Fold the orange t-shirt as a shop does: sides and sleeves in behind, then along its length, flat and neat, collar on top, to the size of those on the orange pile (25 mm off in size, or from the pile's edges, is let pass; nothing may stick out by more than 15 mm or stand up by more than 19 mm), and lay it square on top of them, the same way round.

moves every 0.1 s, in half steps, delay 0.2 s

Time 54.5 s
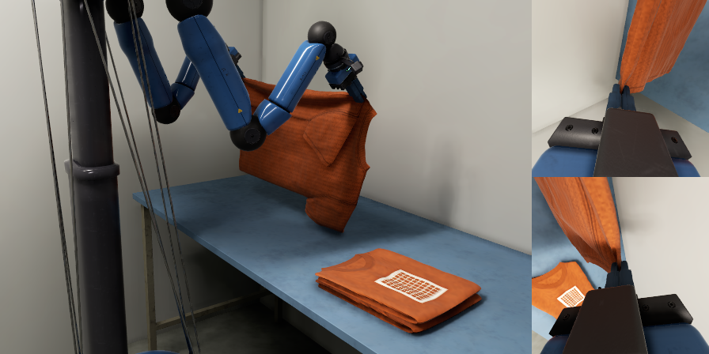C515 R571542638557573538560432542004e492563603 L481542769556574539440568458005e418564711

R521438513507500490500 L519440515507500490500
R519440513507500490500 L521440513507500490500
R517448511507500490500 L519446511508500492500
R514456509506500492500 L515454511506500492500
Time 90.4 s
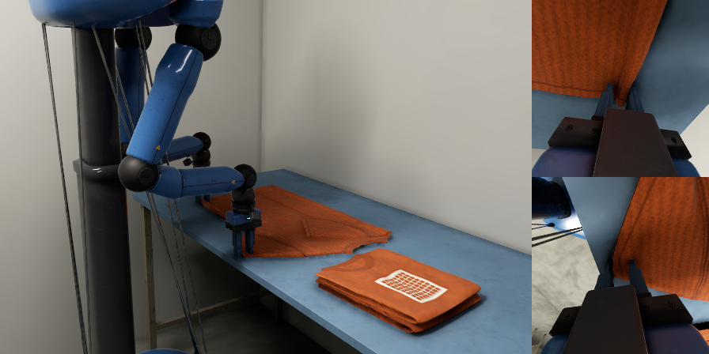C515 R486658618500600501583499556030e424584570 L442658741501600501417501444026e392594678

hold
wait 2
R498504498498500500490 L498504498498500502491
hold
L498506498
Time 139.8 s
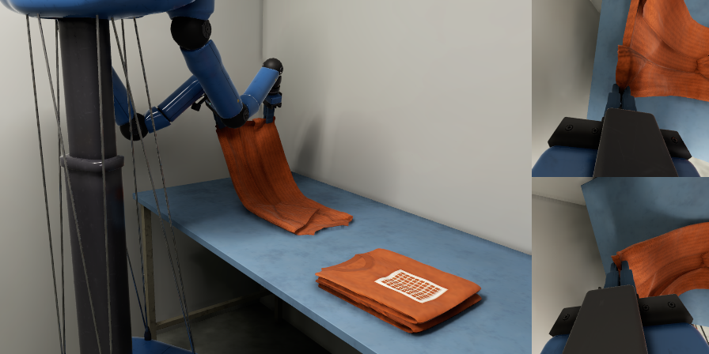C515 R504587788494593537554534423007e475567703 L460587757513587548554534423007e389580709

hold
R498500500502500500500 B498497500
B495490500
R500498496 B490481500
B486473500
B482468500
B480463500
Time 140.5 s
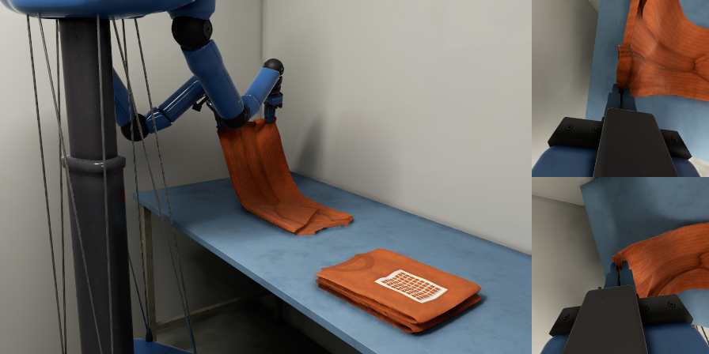C515 R507587784494593537554534423007e479567696 L463587753513587547554534423007e394580702

B479461500
B480461501
B481464501
B482467500
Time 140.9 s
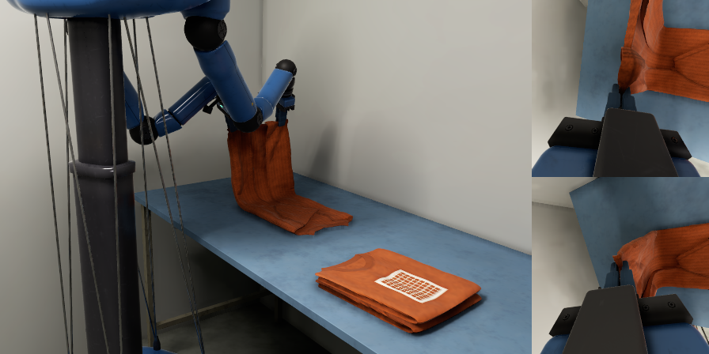C515 R519587767494593537554535423007e491567680 L475587736513587548554535423007e405580686

B485472500
B489478500
B493486500
B496494500
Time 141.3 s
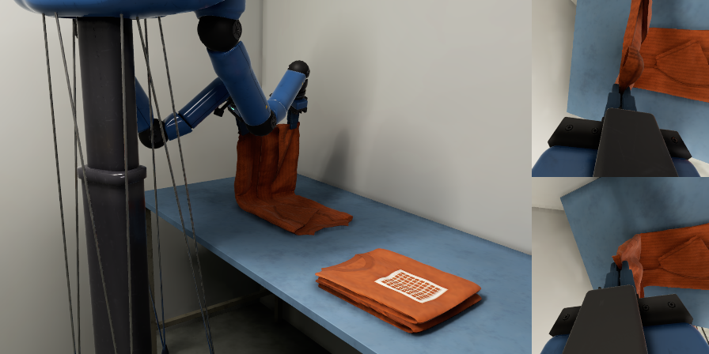C515 R528587755493593537554535423007e500567668 L484587724512587548554535423007e414580675

hold
hold
hold
hold
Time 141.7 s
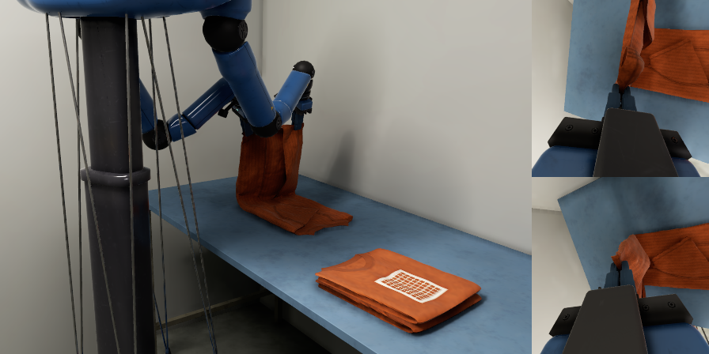C515 R530587753493593537554535423007e500567667 L486587722512587548554535423007e415580673

hold
B500500500
hold
hold
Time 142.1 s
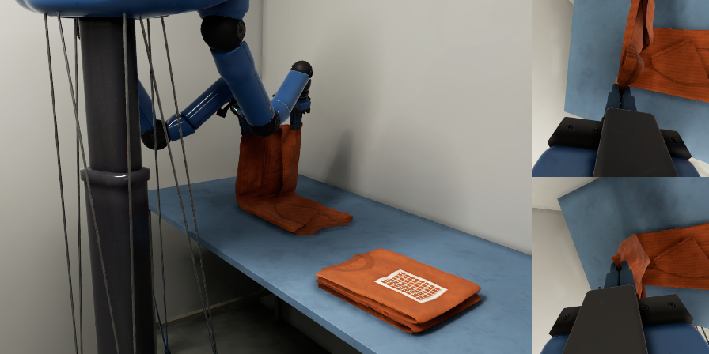C515 R530587753494593537554535423007e500567667 L486587722512587548554534423007e415580673

hold
L498500502
R498498500 B499499500
R498498502 L498498502 B499498500
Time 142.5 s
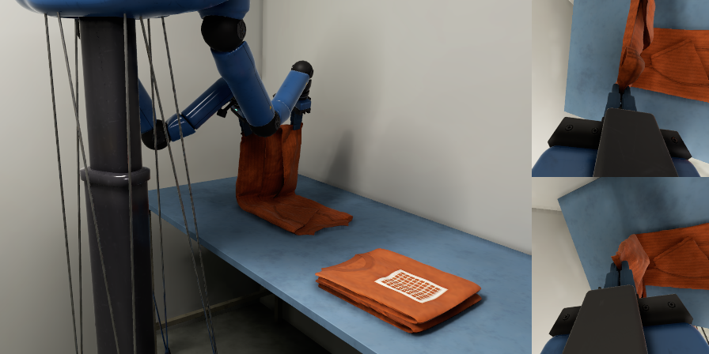C515 R529587753494593537554535423007e500567667 L485587722513587548554534423007e415580673

R496500504 L496498504 B498496500
R494500508 L492500506 B498495500
R493498510 L493500510 B497495500
R493498512 L491498512 B496494500
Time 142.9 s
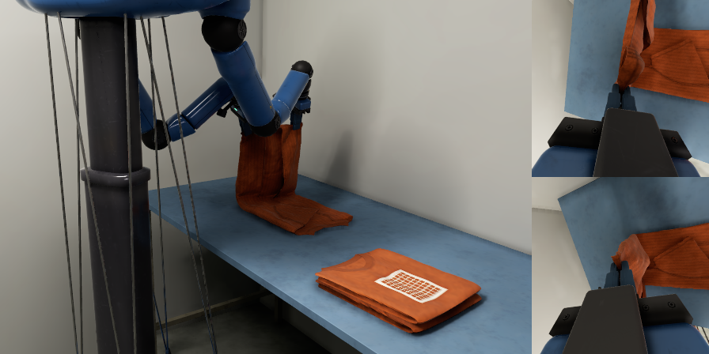C515 R529587753494593537554535423007e501567667 L485587722513587548554534423007e415580672

R491500512 L489498513 B496493500
R489498513 L489498513 B496492500
R487498515 L489498515 B495492500
R487500519 L487500519 B494491500
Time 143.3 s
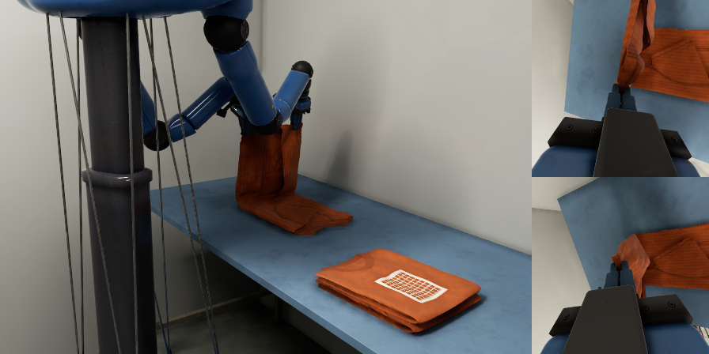C515 R529587753494593537554534423007e502565666 L485587722513587548554534423007e416580671

R487500519 L487500519 B494490500
R485498521 L485500519 B494489500
R483498521 L485498521 B493488500
R485498523 L485498523 B493488500
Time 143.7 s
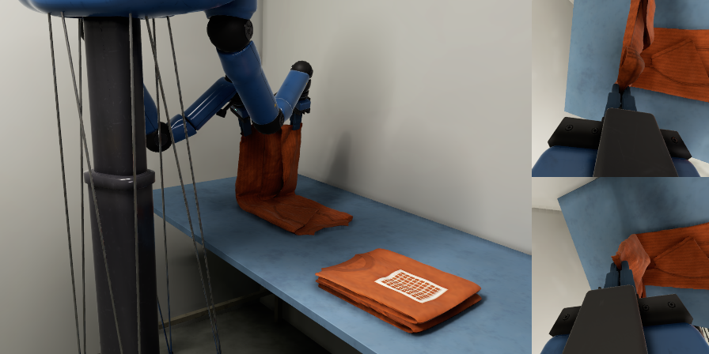C515 R529587753494593537554535423007e504564664 L485587722513587548554534423007e417581668

R485498523 L483498523 B493487500
R481498523 L481500523 B493487500
R481500525 L481500525 B492486500
R481498527 L481498527 B492486500
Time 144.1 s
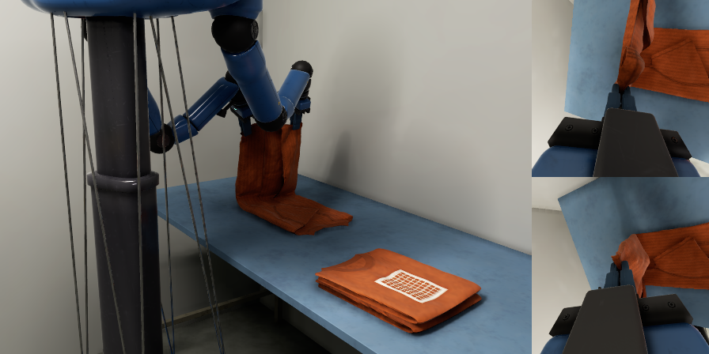C515 R529587753494593537554534423007e506561662 L485587722513587548554534423007e419581664

R479498527 L479498527 B492486500
R481498525 L481498525 B492486500
R481498525 L481500527 B492486500
R481500527 L481500527 B492486500
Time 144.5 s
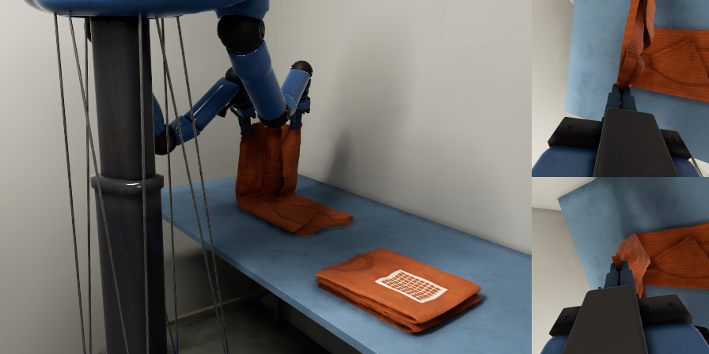C515 R529587754494593537554534423007e509558660 L485587722512587548554534423007e422581660

R481500527 L479500527 B492486500
R481498527 L479498525 B492486500
R481498525 L481498525 B492486500
R481498525 L481500525 B492486500
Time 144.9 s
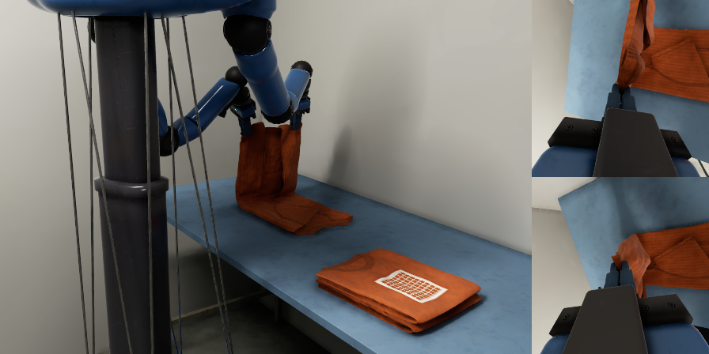C515 R529587754494593537554534423007e511554658 L485587723513587548554534423007e424581656

R481498525 L481500525 B492486500
R481498525 L481498525 B492487500
R481500523 L483498523 B493488500
R483498523 L483498521 B493488500
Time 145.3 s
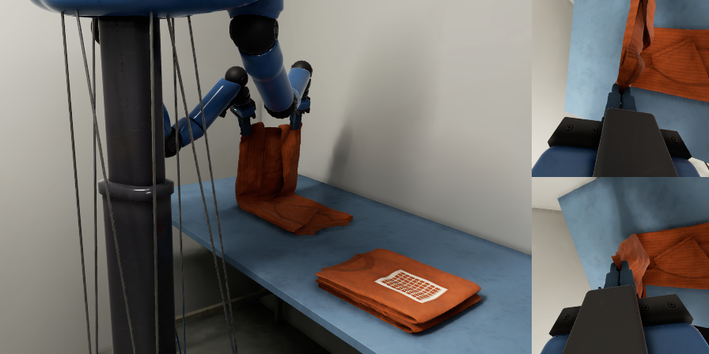C515 R529587753494593537554534423007e513549656 L485587722512587548554534423007e427581653

R485498523 L483500523 B493488500
R485500521 L485500521 B494489500
R487500517 L487498517 B495490500
R489498517 L487498517 B495491500
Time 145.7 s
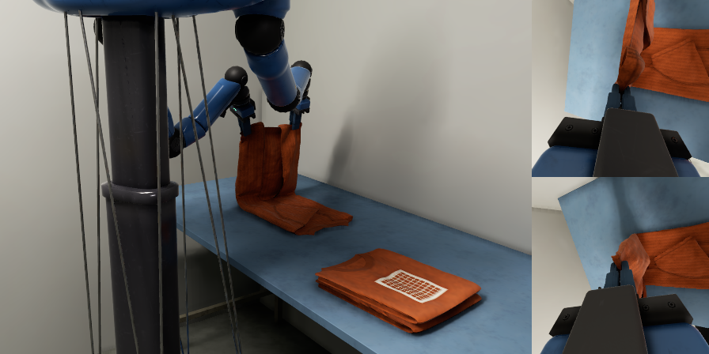C515 R529587753494593537554534423007e515544654 L485587722512587548554534423007e429581650

R489498517 L489500517 B495491500
R489498515 L489498515 B495492500
R489500513 L489498513 B496493500
R491498510 L493498510 B496494500
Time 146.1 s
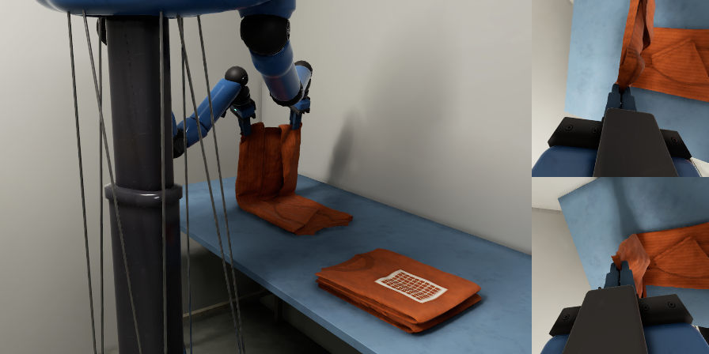C515 R529587753494593537554534423007e517539653 L485587722512587548554534423007e431581647

R492498508 L495498510 B497495500
R496498508 L494500508 B498496500
R496500506 L494500504 B499497500
R496502504 L496500504 B499498500
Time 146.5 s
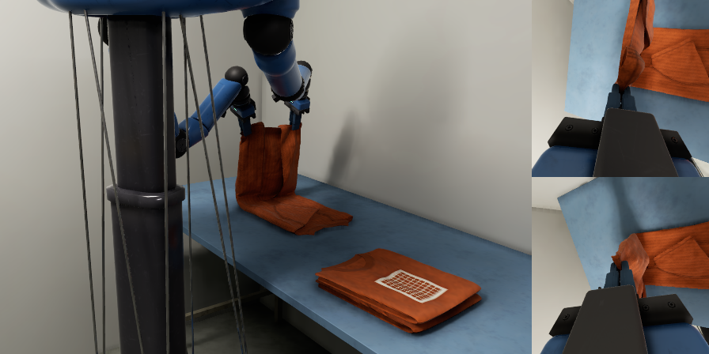C515 R529587753494593537554535423007e518536653 L485587722512587548554535423007e432581646

hold
hold
hold
hold
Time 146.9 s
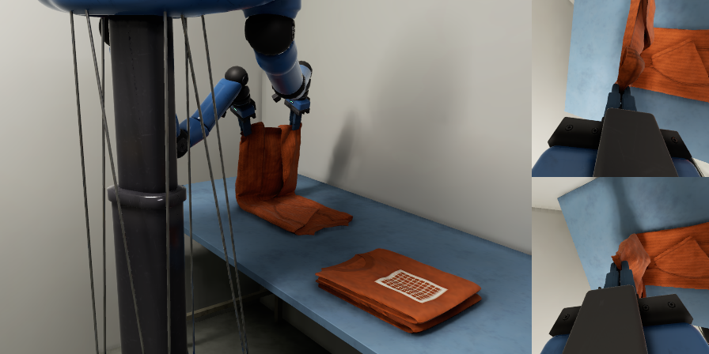C515 R529587753494593537554535423007e518535653 L485587723512587548554534423007e432580646

hold
hold
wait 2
R504504494 L504502494
R507508486 L507508488
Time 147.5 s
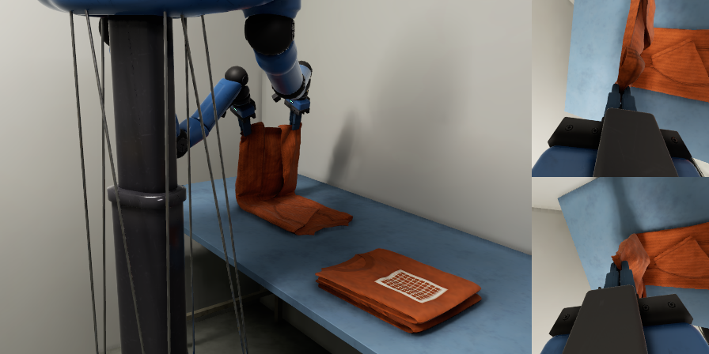C515 R529587753494593537554535423007e518535653 L485587722512587548554534423007e432580646

R513514479500500502500 L513514481500500502500
R519516475 L517518475
R522522469500498502500 L522522469
R524526465 L524526465500498502500
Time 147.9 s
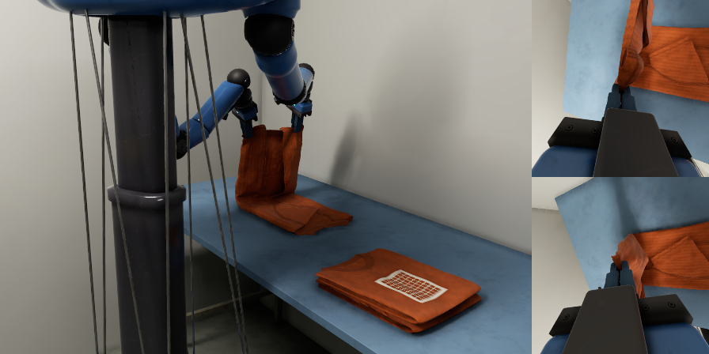C515 R532590749493593537553535423007e519542649 L487590719512587548554535423007e432581643

R524528463500500504500 L524528463
R524530463498500504500 L524528465500500502500
R526530465 L524530465500500502500
R524530467500498502500 L524532465500500502500
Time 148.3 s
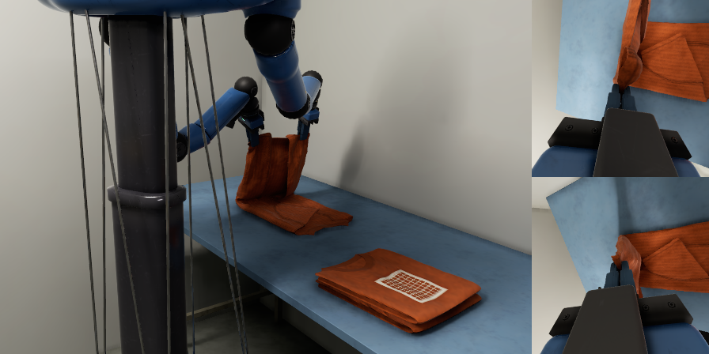C515 R537596741490593537553536423006e522551643 L493596711510587548554536424007e432583639

R524532465500498504500 L524532465500500502500
R524532465 L524532465500500502500
R524530465500500502500 L524530465500500502500
R524532465498500502500 L524532467500500502500
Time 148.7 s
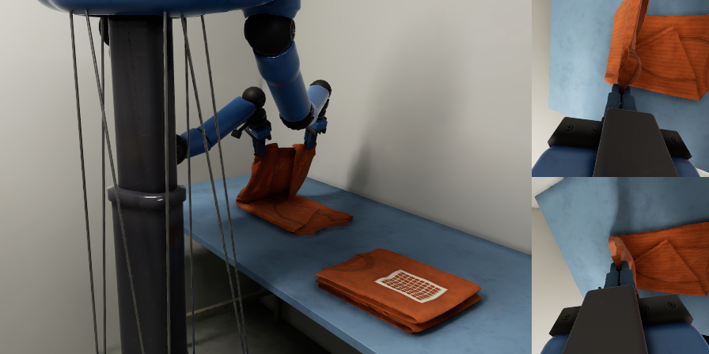C515 R543603734488592536553537424006e525558637 L499603703509587548553537424007e432584635

R524534467498500502500 L524532467500500502500
R524532467500500504500 L522532467500500502500
R522532467 L522534467
R524534467498498502500 L524534467498500500500
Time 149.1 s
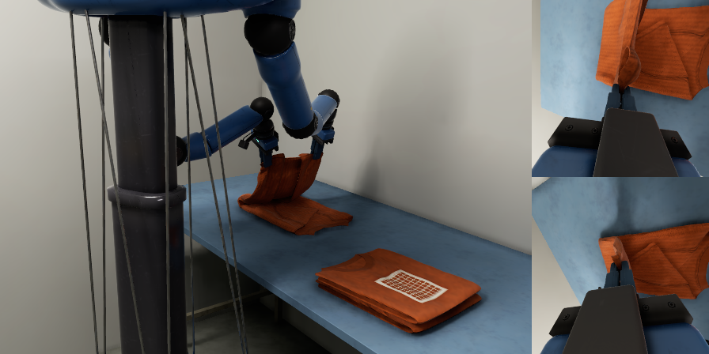C515 R548611726486592536553538424006e527563631 L504611696507588548553538424007e433584632

R522534467496498502500 L524534467
R522536467 L522534467498498500500
R522536469498500500500 L522536467
R524534469498498500500 L522534469498500500500
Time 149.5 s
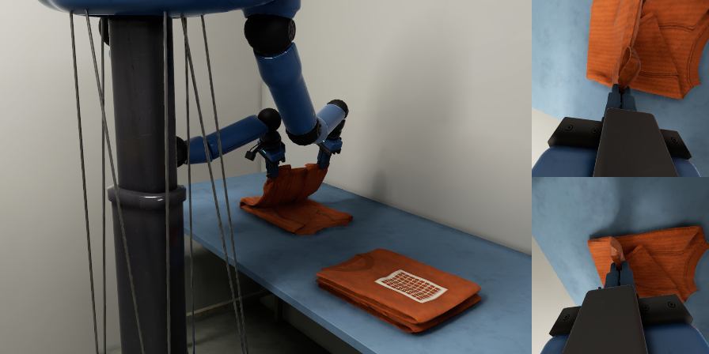C515 R553619719485593534553537424006e529566626 L509619688506588547553537424007e434584630

R522536469498498502500 L522536469498500502500
R522536469496500502500 L522536469498500502500
R522538469 L520536469498500500500
R522538469498498500500 L522536469498500500500
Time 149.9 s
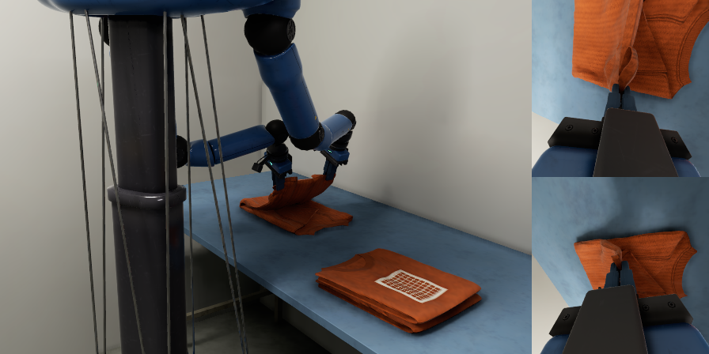C515 R559627712483593532553536423006e531568623 L514627681505589546553536423007e436583628

R520538469498498502500 L522538469498500500500
R521536471498500502500 L520538469498500500500
R523538471498500502500 L518538469498500500500
R521538471 L521536471498500500500
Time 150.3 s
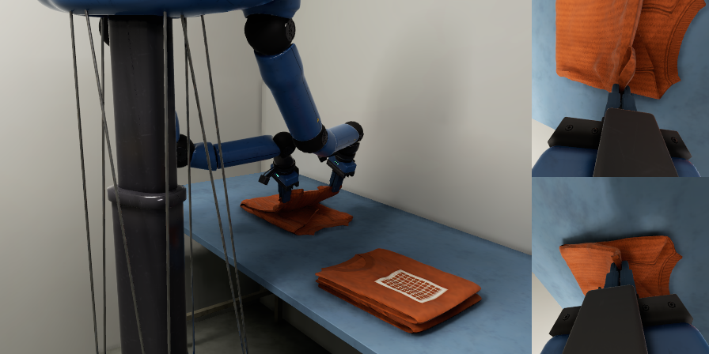C515 R564636705482594530553535423006e533569620 L519636674504589544553536423007e440582627

R519532475498500500500 L519532475498500500500
R515528479 L515528479498500500500
R511520483498500500500 L511522483
R507514488 L507514488
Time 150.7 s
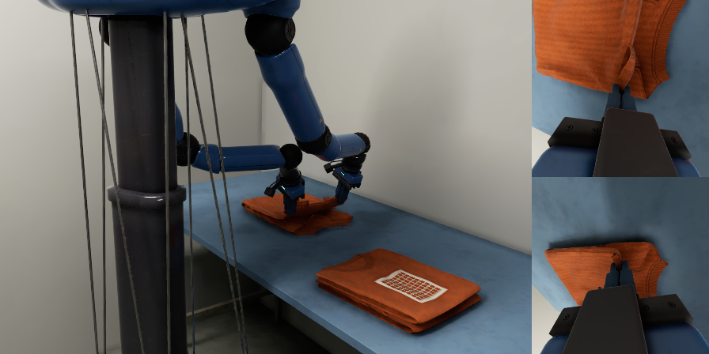C515 R568643700481594529553535423007e535569618 L523644669504590543553535423007e443581626

R504506496 L504506494
hold
R500498500
hold
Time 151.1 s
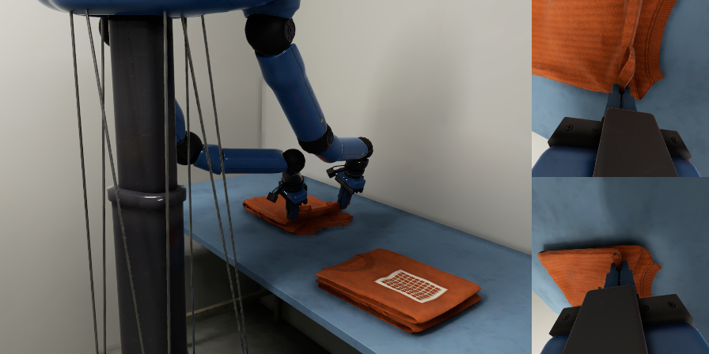C515 R569645698481594529553534423007e536569618 L525645667504590543553534423007e445580626

hold
hold
R500500498
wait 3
R502504498496498498500 L500504498494498498500
R502508498490498495500 L502508498490498497500
R502510500490500493500 L504510498488500495500
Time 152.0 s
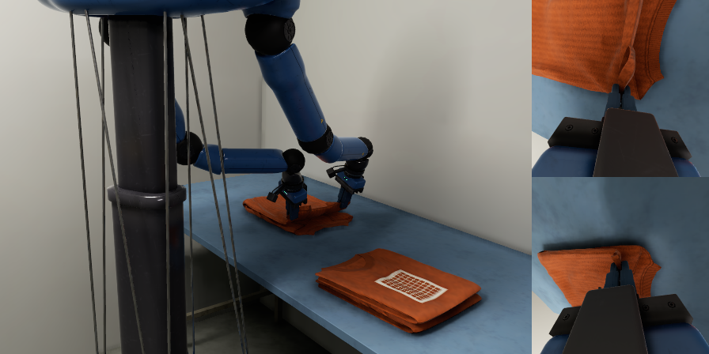C515 R569646698481594528553534422007e536569619 L525646667504590542553534422007e445580626

R502510498490500493500 L502510498488500495500
R502508498490500493500 L502510498488498495500
R502508498490500493500 L502510496488498495500
R500512496488500493500 L502510496488500495500
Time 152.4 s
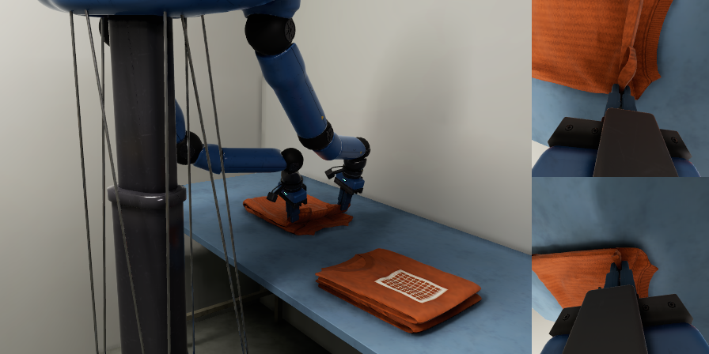C515 R570648698486597520555525420006e536566622 L525648667508594534555524420007e444580628

R502510498490500493500 L502510496488500495500
R502510498490500493500 L502510498488500495500
R502508498490500495500 L502508496490500497500
R500504500494500496500 L500504498494498498500
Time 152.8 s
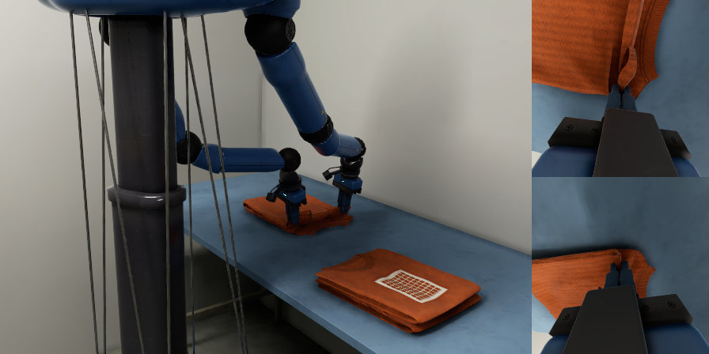C515 R570651697492599512556515419006e537562627 L526650666511596525556514419007e443580629

hold
R500500498
hold
hold
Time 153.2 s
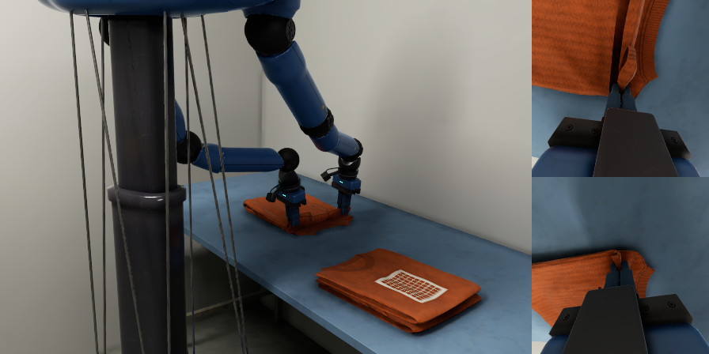C515 R570651697494599508557510418006e537559629 L526651666512597521557511419007e444580630

hold
L500502500
hold
L500502498
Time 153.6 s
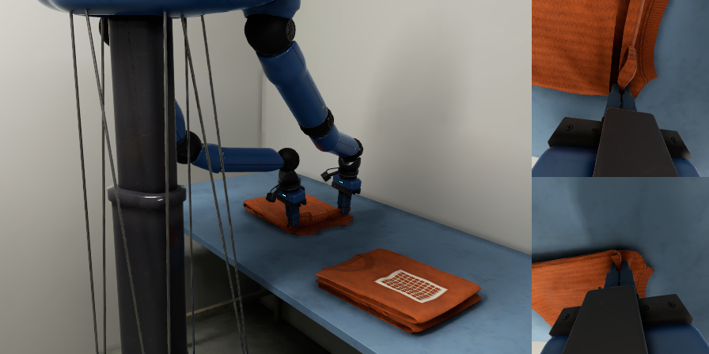C515 R570652697494599509557511418006e537559629 L526651666512597521557511419007e444580630

hold
hold
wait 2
R502500496498500498505 L502498498498502498505
R504500494496500496509 L502498496496502496509
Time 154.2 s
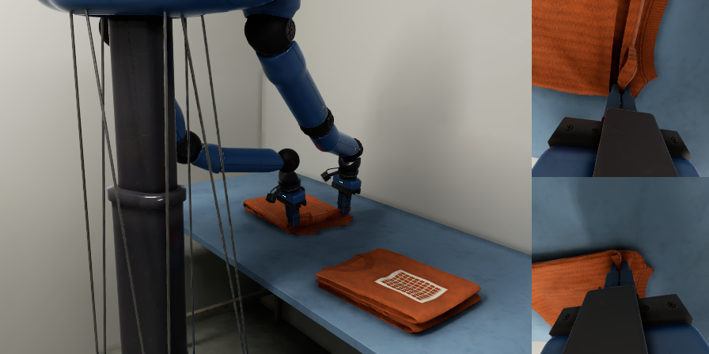C515 R570652697494599509557511418006e537560629 L526652666512597521557511419007e444580629

R502498496496500496500 L502498496494500496500
R502498496496500496515 L504498494494500496517
R504500494496500496500 L506498494496500496500
R504500496496500498508 L504498496496500496510
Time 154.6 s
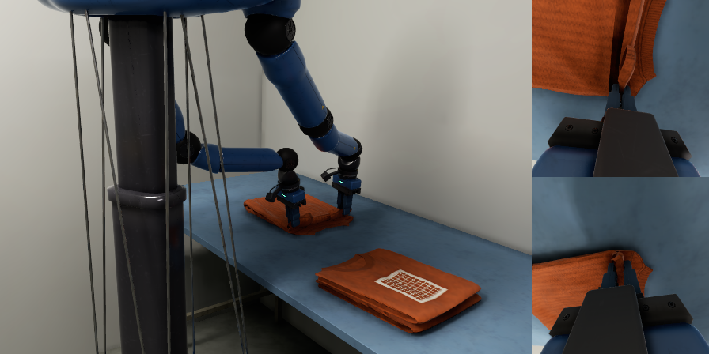C515 R571651696496600505557507418023e537559630 L526651665515597518557506418022e443580630

R504498496494500498500 L504496496496500496500
R504496496494500496508 L502498496496500498508
R502498494496500496500 L502498494494500498500
R502500494496500496500 L504496494496500496500
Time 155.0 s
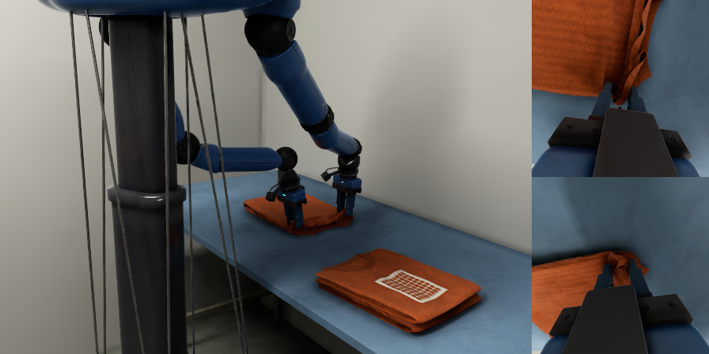C515 R572651695498600501557502418039e537557632 L527651664517597515557502418040e442581630

L502498498
hold
hold
hold
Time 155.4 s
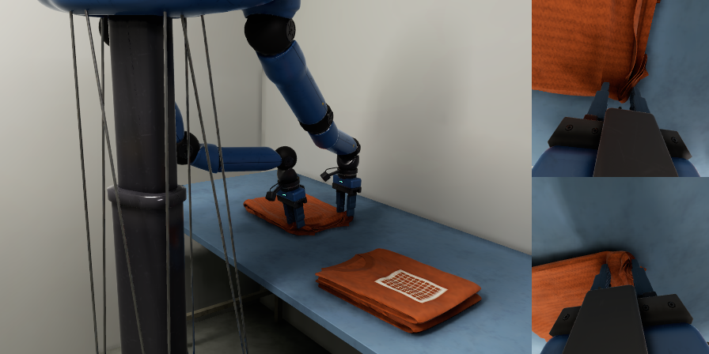C515 R572651694500600500557500418039e537557632 L528651663519597513557500418040e442581630

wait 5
R502498498 L502498498
R502498496 L502498496
R504498494 L504498492
R505496490 L505498490
R507496488502500500500 L507496490
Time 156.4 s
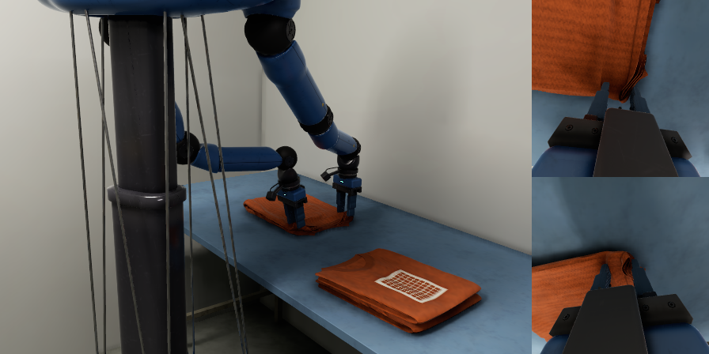C515 R572651694500600500557500418039e537558631 L528651663519597513557500418040e442581630

R507498488 L509496488498500500500
R507498488 L509498486
R509496488 L507498486
R509498488502500498500 L507498488
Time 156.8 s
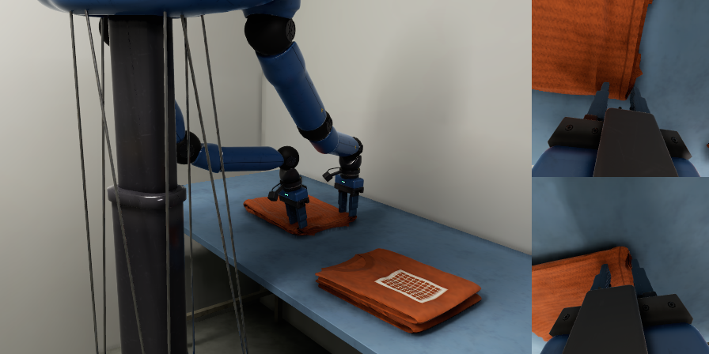C515 R574651691500600501557500418039e536563627 L530650660519598512557499418040e444580629

R507500490 L509500488
R504508492 L506506492
R502512496 L502510498
R502512500 L500512500
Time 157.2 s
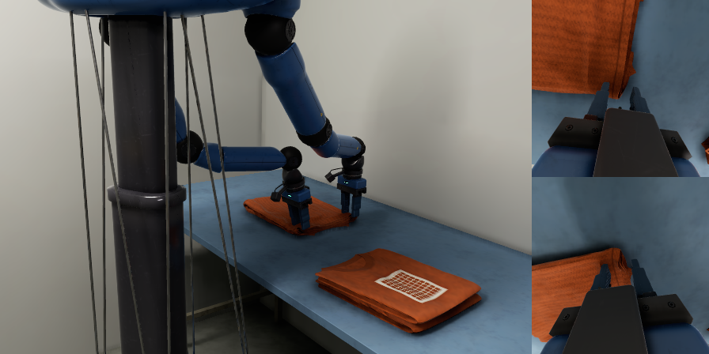C515 R576651689501600501557501418039e535565624 L532650657519598512557499418040e445580629

R500512500 L500510500
R500508500 L500508500
R500506500 L500506500
R500502500
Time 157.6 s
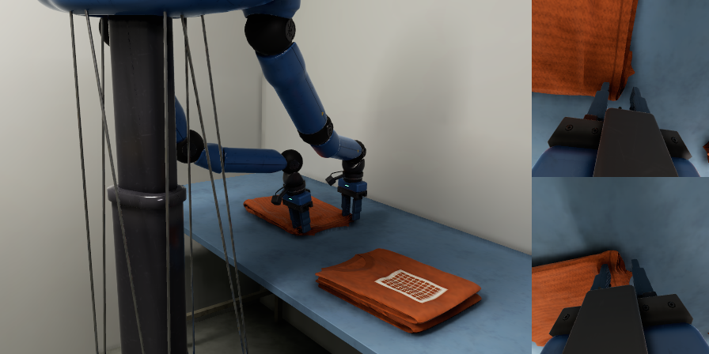C515 R576654688501600501557500418039e536564625 L532653657519598512557499418040e446579629

hold
hold
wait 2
R500492500 L500492498
R500482500 L500484498
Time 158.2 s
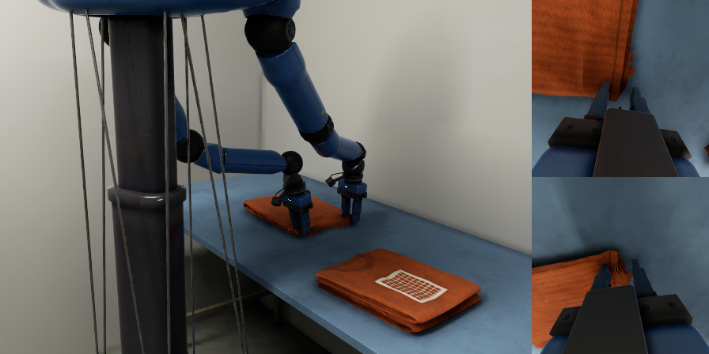C515 R576654688501600501557501418039e537563625 L532653657519598512557499418040e446579629

R498472498 L498476500502500500500
R498464498 L498466500
R498454502498500498500 L496458500
R494450504496500498503 L494452504498500498503
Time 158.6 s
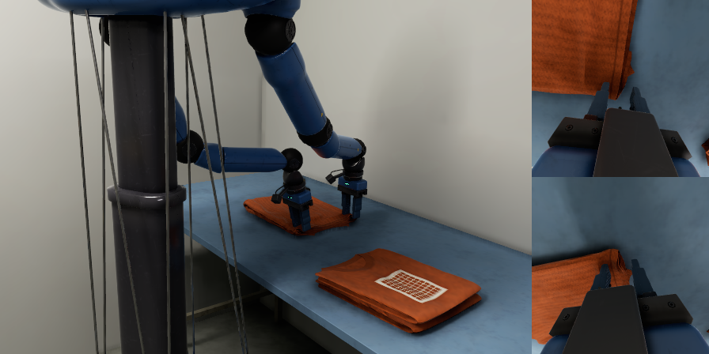C515 R576649688501600501557501418039e535567622 L532649657519597513557500418040e444580628

R490450508496500498500 L491450510496500498500
R487450513496500498504 L487452515496500498504
R485452515496500498500 L487452517
R485454517498500498500 L485454519498500498500
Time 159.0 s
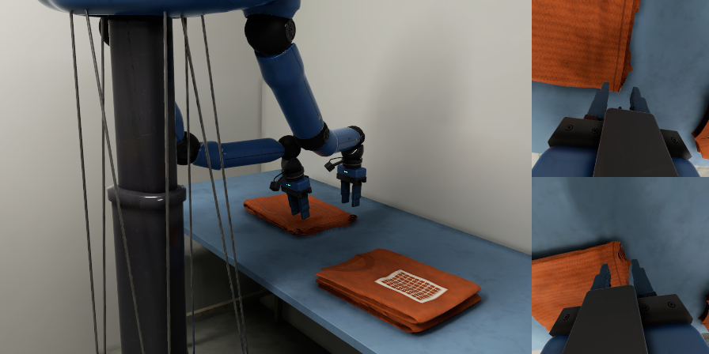C515 R574639690503600499557498418040e533568622 L530638659520597511557498418044e442581629

R487460515498500498500 L487460517
R489466513 L489466513498500500500
R491474510 L491474510
R494482506498500500500 L492482506
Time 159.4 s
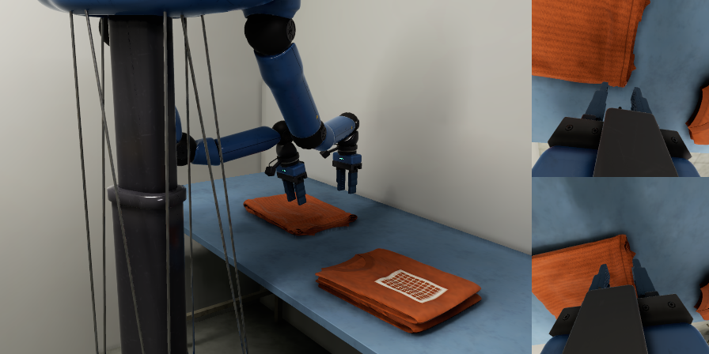C515 R571629693504600497557495418043e531566624 L527629662521597509557496418044e440582630

R496490502 L496490502
R498496500
hold
hold
